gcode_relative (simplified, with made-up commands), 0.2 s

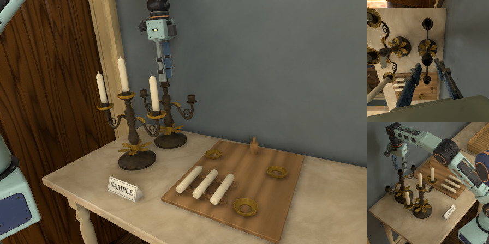R 617 172 273, 0 -1 -100, 88 47 0, 43. Camera 74 -523 428, 61 70 -37, 73 -68 -8

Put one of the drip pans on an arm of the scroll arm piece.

G91 G1 X6.6 Y-30.1 Z22.4 A-0.1 B0.0 C5.4 S43.4
